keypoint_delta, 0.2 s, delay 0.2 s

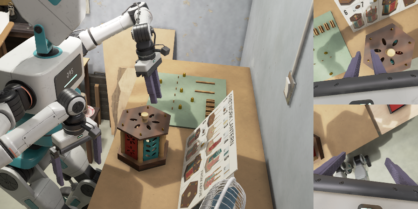R -211 801 795, 0 100 0, -71 0 -70, 128. L 26 734 1123, 23 97 -10, -40 0 -92, 32. Base. Camera 948, 2 56 83, 100 -4 0

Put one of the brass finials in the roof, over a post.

R500500500 L555542581478504510480504509 B500500500
